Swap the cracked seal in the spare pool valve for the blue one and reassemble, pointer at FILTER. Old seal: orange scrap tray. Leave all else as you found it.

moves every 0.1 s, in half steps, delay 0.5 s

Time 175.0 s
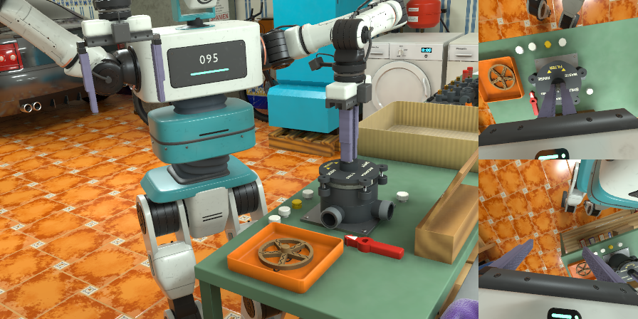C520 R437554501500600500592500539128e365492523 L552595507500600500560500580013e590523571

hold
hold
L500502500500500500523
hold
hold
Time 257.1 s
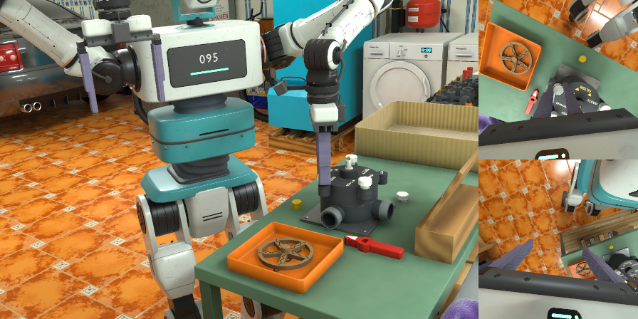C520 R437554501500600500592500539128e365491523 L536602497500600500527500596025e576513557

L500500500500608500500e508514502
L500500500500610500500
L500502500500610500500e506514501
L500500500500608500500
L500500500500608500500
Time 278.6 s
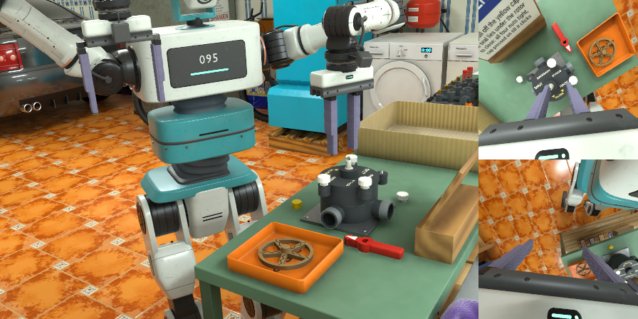C520 R436554501500600500592500539128e365492523 L552587504500600500421500439042e589523569

L571564530500402498500e514526541
L558574525500404498500e511530530
L541580517500410500500e508528518
L524578510500418500500e504522507
L511560505500434500500
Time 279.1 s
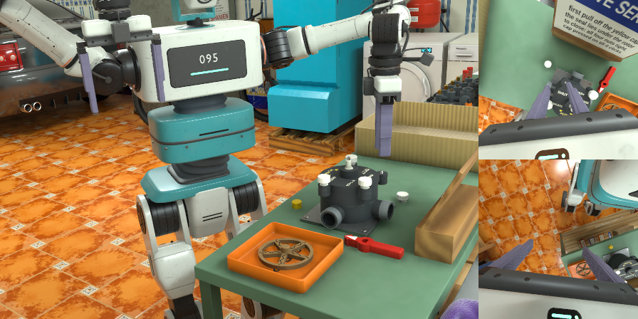C520 R437554501500600500592500539128e365491523 L576597514499600500508500400042e597528587

L504538501500452500500
L502518500500474500500
hold
hold
L498500500
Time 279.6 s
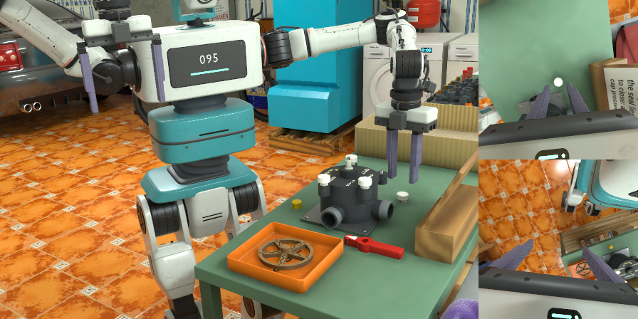C520 R437554501500600500592500539128e365492523 L586617519499600500578500437042e599535592

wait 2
L500518500
L500534500
L500536500
L500530500
L500516500
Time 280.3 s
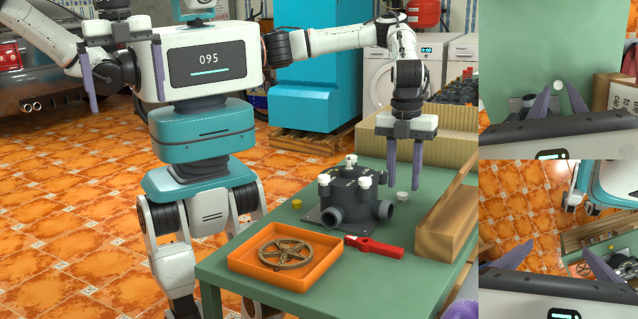C520 R437554501500600500592500539128e365492523 L586619519499600500584500446042e599536592

hold
hold
L502500500500500498460
L502500500500500500460
L500500500500500500460
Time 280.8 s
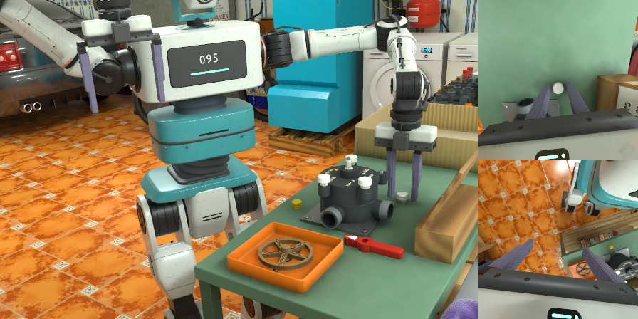C520 R437554501500600500592500539128e365492523 L586627519499600500584501446042e599539590

hold
L500500500500500500466
hold
hold
hold
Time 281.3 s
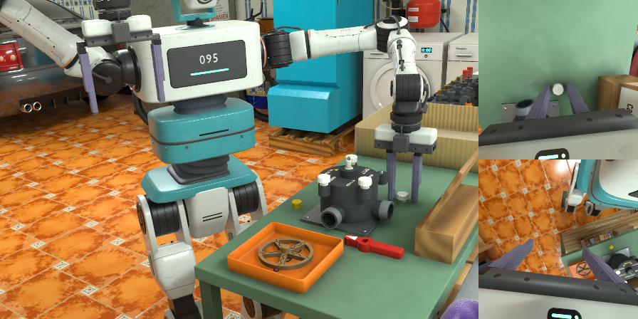C520 R437554501500600500592500539128e365492523 L586627519500600500584500446034e599539590

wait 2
L498482500500472500500
L498462500500440500500e499482504
L498452500500420500500e499476506
L497450497500406500500
L495448497502398500500
L493448494501396502500
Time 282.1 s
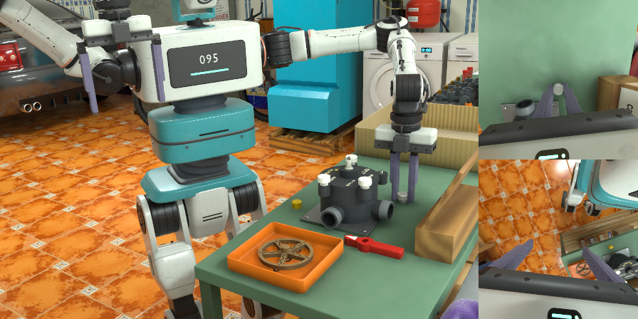C520 R437554501500600500592500539128e365492523 L586625519500600500589500454025e599538591

L490450491500396500500e496478493
L486452490500398500500e494474490
L481454487500398500500e493476486
L474458481500396502500e492478482
L469468478500396500500e489478470
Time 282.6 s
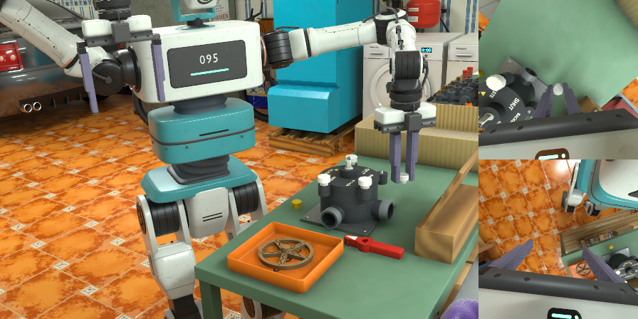C520 R437554501500600500592500539128e365492523 L585611518500600500592500540025e598533591

L464476472500398500500e488478468
L460486471500398502500e486480466
L462494472500400502500e486482467
L470506478500414500500
L483514487500432500500
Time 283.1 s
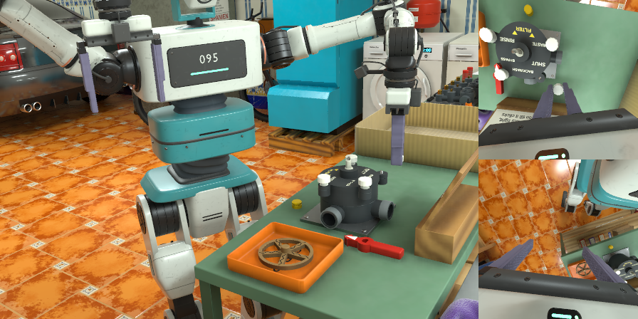C520 R437554501500600500592500539128e365491523 L580600514500600500526500596025e597528588

L493512494498462501500
L499506498498488500500
L500500500500498500500
hold
hold
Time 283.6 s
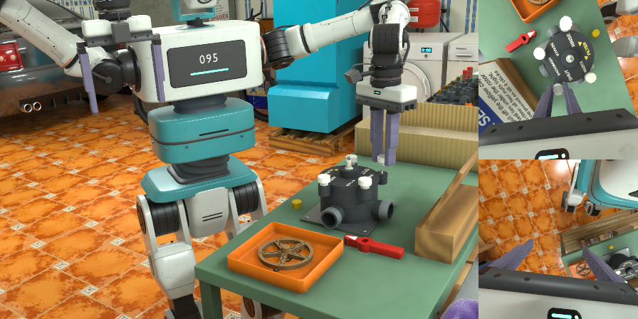C520 R436554501500600500592500539128e365491523 L571599507500600501437500578025e593523578

hold
L500506502
L500512502
L500514500
L500512500500508500500
L500508500500546500500
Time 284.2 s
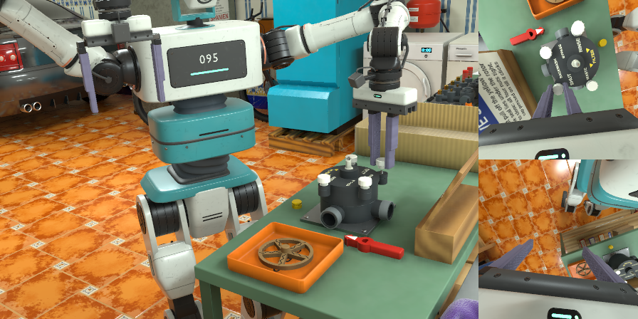C520 R437554501500600500592500539128e365491523 L570600507500600500433500574025e593523578

L500506498500586500500e500504498
L500506498500604500500
L500506498500610500500
L500506498500610500500e502508500
L500506498500610500500
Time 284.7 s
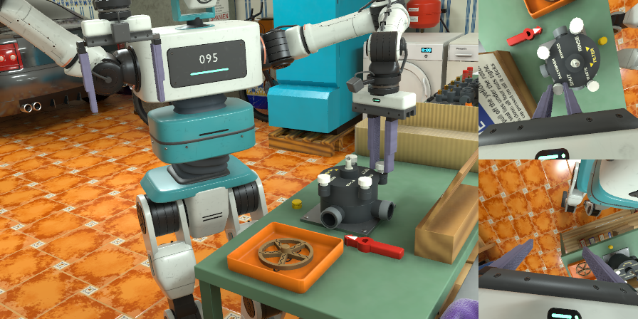C520 R436554501500600500592500539128e365491523 L570602507500600500445500583025e593525578

L500506498500610500500
L500506498500610500500e502508500
L500506498500610500500
L500506498500610500500
L500506498498610500500e502506500
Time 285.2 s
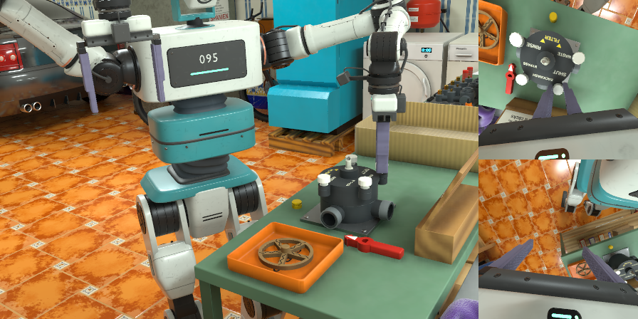C520 R436554501500600500592500539128e365491523 L570602507500600500532500595025e594526578

L500506498498610500500
L500506498500608500500
L500506498500608500500e500506498
L500506498500610500500
L500506498500610500500
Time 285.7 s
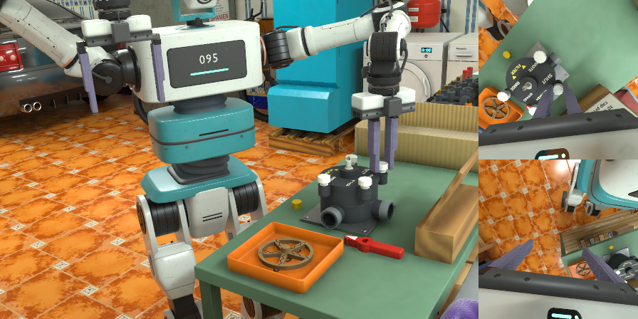C520 R436554501500600500592500539128e365492523 L570602507500600500598500520025e594529578

L500504498498610500500e501504502
L500502498500610500500
L500500498500610500500
L500498498498610500500
L500496498500610500500e501502502
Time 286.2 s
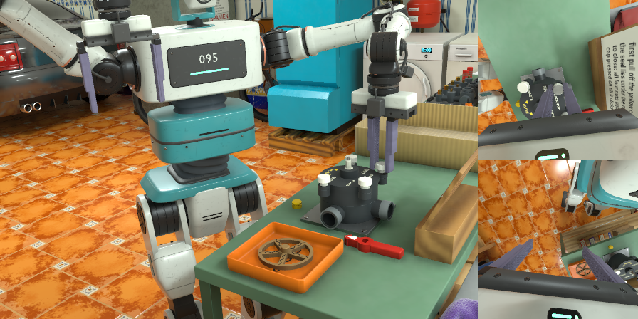C520 R436554501500600500592500539128e365491523 L570602507500600500559500419025e595531578

L500496498500608500500
L500494498498608500500e500500500
L500492498500608500500
L500492498500608500500
L500492498498602500500e500500500
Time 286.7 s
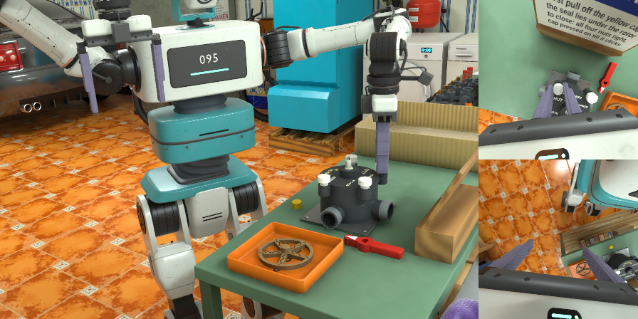C520 R437554501500600500592500539128e365491523 L570602507500600500459500409025e595532578

L500492498498562500500e500494502
L500492498500520500500
hold
L500492498498500500500
hold
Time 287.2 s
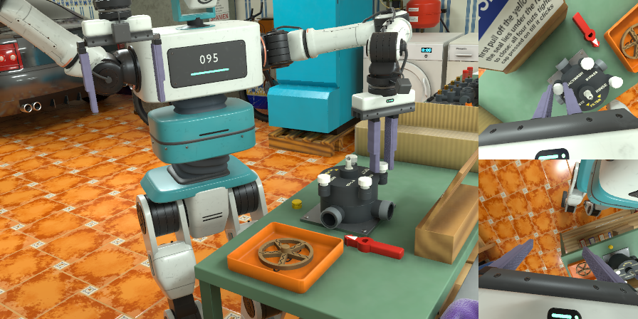C520 R437554501500600500592500539128e365491523 L570602507500600500401500486025e595533578

hold
L500492498498504500510
L500492498498506500500
L500492498498500500500
L500498502500488500500
L500502502502450500500
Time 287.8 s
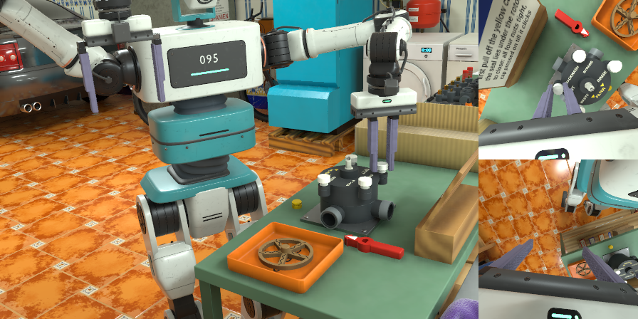C520 R437554501500600500592500539128e365492523 L570602507500600501400500496025e595533578

L500502502501412502500
L500502502500394500500e500492502
L500502502500392500500
L498500500500392500500
L500502500500392500500e500494502
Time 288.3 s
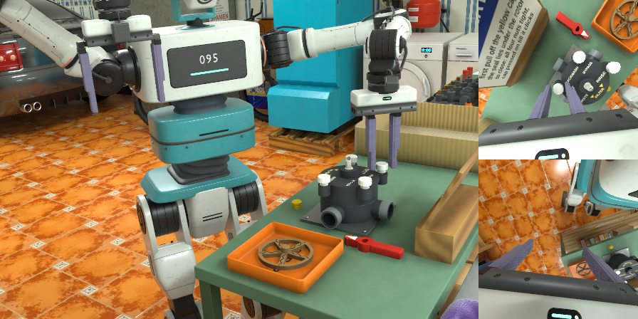C520 R436554501500600500592500539128e365492523 L570601507500600500401500489035e595533578

L500502500500392500500
L500500500500392500500
L500500500500394500500e499496498
L500502500500394500500
L500502500500392500500e498490500
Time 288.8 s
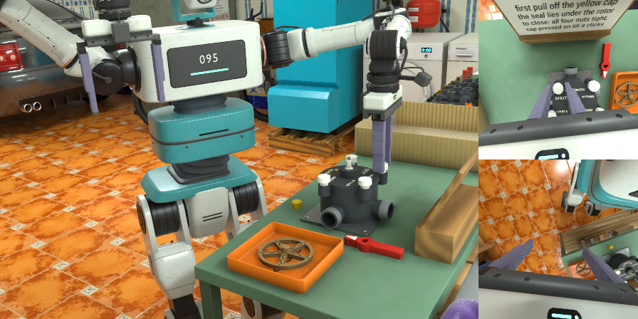C520 R437554501500600500592500539128e365491523 L570601507500600500465500406035e595531578

L500502500500392500500
L500500500500392500500
L500500500500392502500e498492500
L500500500500392502500
L500500500500392500500
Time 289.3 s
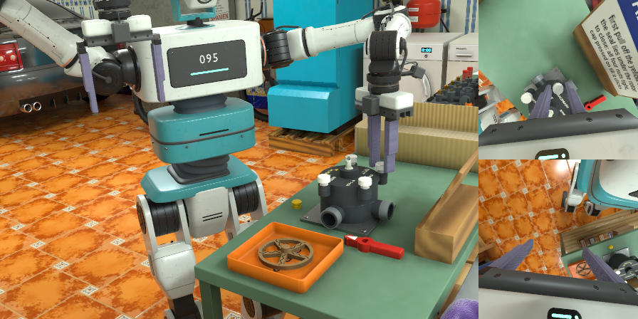C520 R436554501500600500592500539128e365491523 L570602507500600500554500416035e595531578

L500502500500392500500e498492500
L500500500500392500500
L500498500500394500500
L500502500500394502500e498494500
L500502500500392502500
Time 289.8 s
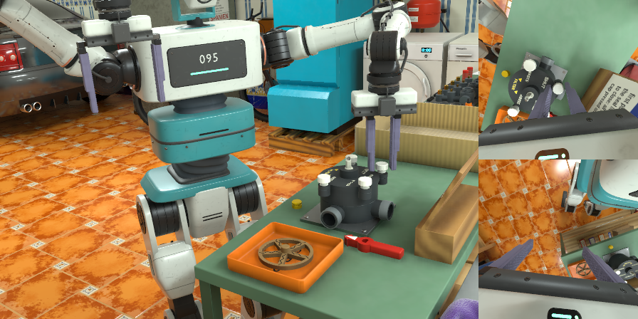C520 R436554501500600500592500539128e365491523 L570602507500600500599500514035e594528578

L500500500500392500500
L500500500500392500500e496488499
L500500500500392500500
L500500500500392500500
L500502500500400502465e498492500
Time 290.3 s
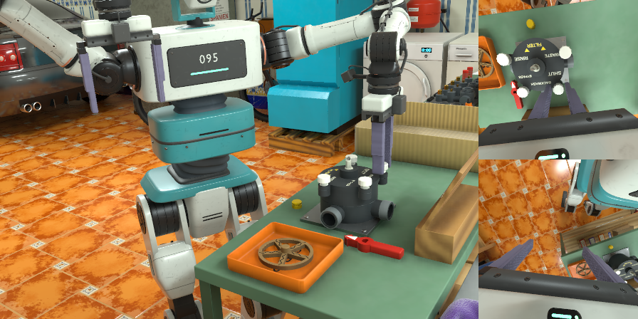C520 R437554501500600500592500539128e365491523 L570602507500600500539500592035e594526578

L500500500500436502500
L500500500500474500500
L500500500500496500500
L500500500500512500500
L500500500500550500500
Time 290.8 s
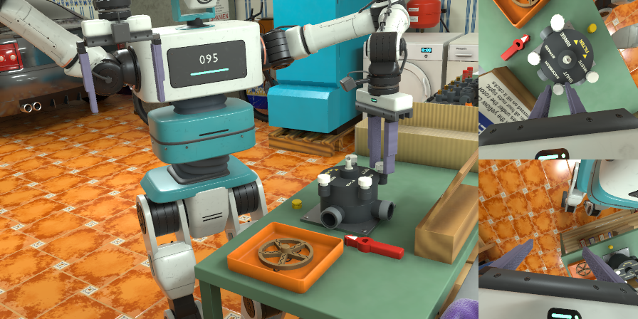C520 R436554501500600500592500539128e365492523 L570602507500600500450500586035e593525578

L500500500500590500500
L500500498498606500500e502506500
L500500498498608500500
L500500498500608500500
L500500498498608500500e502508500
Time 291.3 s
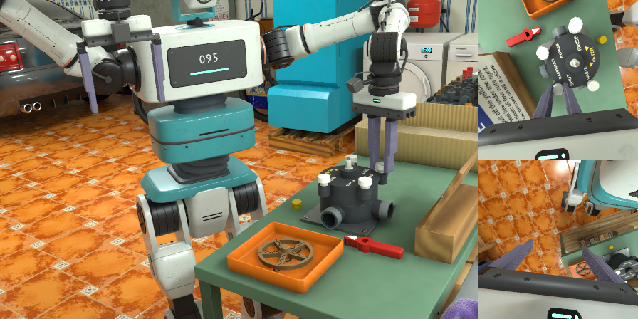C520 R436554501500600500592500539128e365491523 L570602507500600500447500585025e593524578

L500500498498608500500
L500500498500608500500
L500500498498608500500e501504502
L500500498498608500500
L500500498500610500500
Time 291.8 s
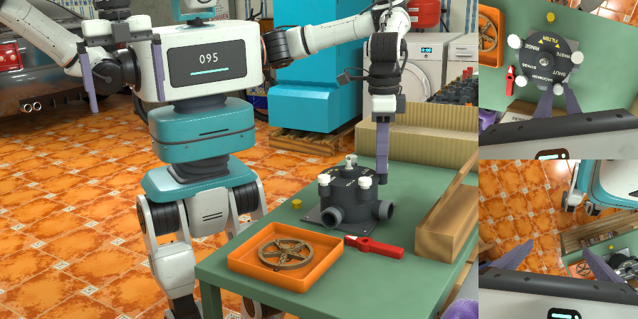C520 R437554501500600500592500539128e365491523 L570602507500600500545500589025e594527578

L500500498500610500500e500504498
L500500498500608500500
L500500498500608500500
L500500498500608500500e501504502
L500500498500608500500
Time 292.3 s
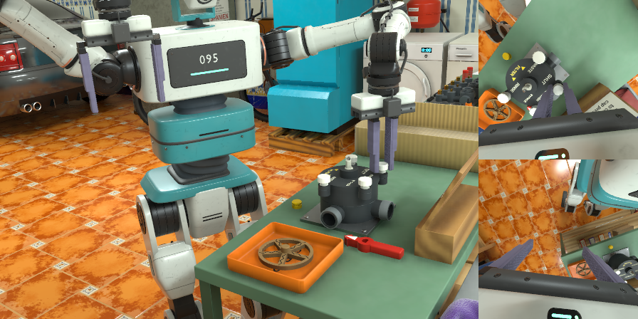C520 R436554501500600500592500539128e365492523 L570602507500600500600500506025e594529578

L500500498500608500500
L500500498500608500500e501502502
L500500498500608500500
L500500498500610500500
L500500500500610500500
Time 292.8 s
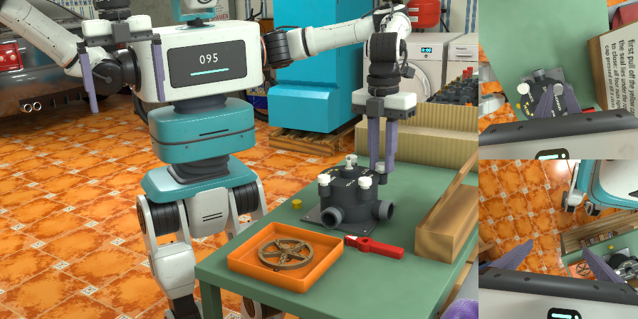C520 R436554501500600500592500539128e365492523 L570602507500600500556500417025e595530578

L500500500500608500500e500500500
L500500500500608500500
L500500500500608500500
L500500500500608500500
L500500500500602500510e500500500
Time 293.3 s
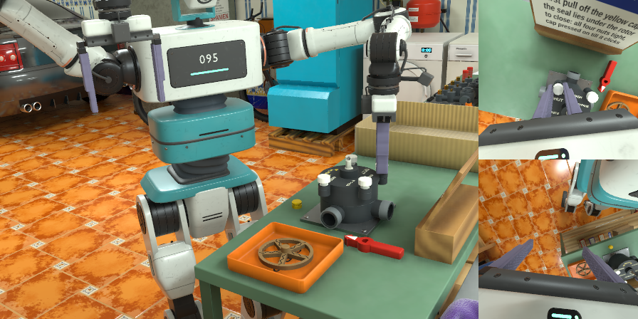C520 R437554501500600500592500539128e365491523 L570602507500600500457500410025e595532578

L500500500500562500500
L500500500500522500500
hold
hold
hold
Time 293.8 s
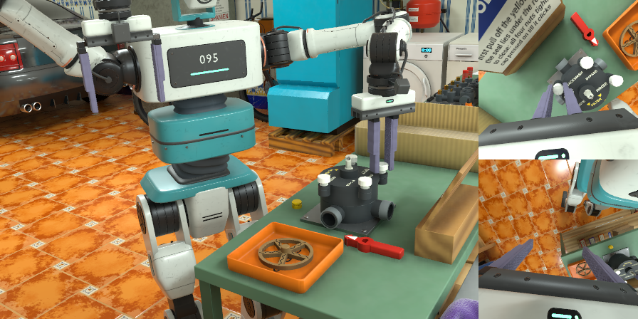C520 R437554501500600500592500539128e365491523 L570602507500600500401500489025e595533578

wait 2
L500500500500452500500
L500500500500406500500
L500500500500394500500e499496498
L500500500500392500500
L500500498500392500500e498490500
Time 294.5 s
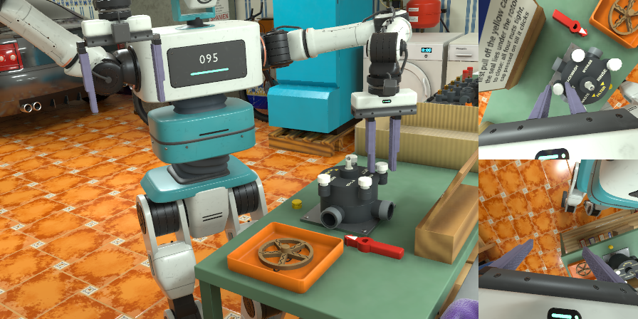C520 R436554501500600500592500539128e365491523 L570602507500600500400500499035e595533578

L500500500500392500500
L500498500500390500500
L500500500500390500500e499496498
L500500500500392500500
L498500500500392500500e498490500
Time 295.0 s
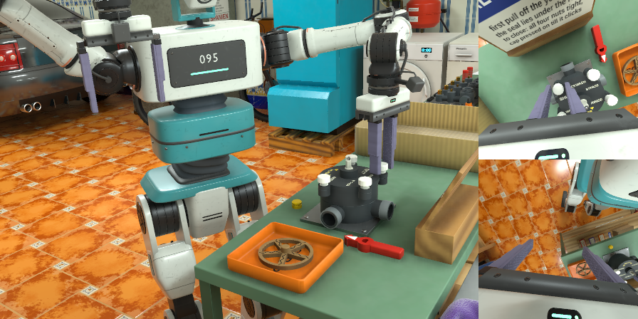C520 R436554501500600500592500539128e365491523 L570602507500600500436500423035e595532578

L500500500500392500500
L500500500500392500500
L500500500500392500500e498492500
L500500500500392502500
L500500500500392502500
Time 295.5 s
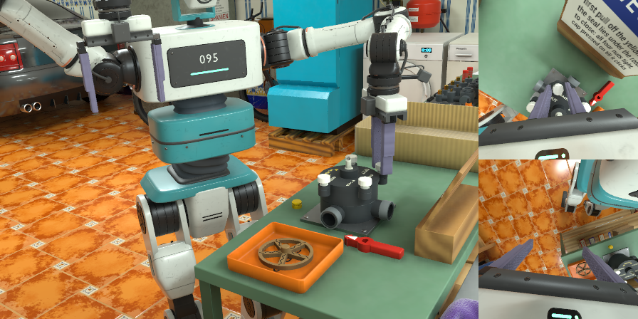C520 R437554501500600500592500539128e365491523 L570602507500600500525500403035e595531578

L500500500500390500500e498492500
L500500500500390500500
L500500500500392500500
L500500500500392502500e498492500
L500500500500392502500
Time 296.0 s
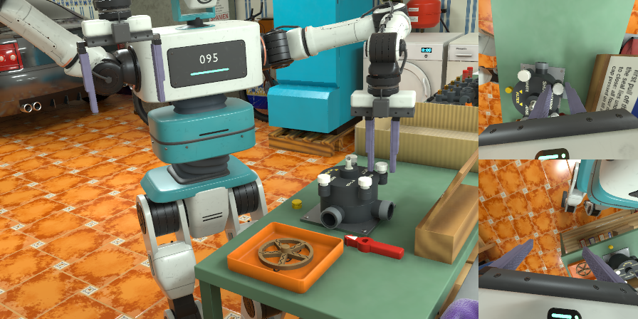C520 R436554501500600500592500539128e365491523 L570602507500600500596500472035e594529578

L500500500500392500500
L500500500500392500500e497490497
L500500500500392500500
L500500500500398502465
L500500500500434502500e498492501
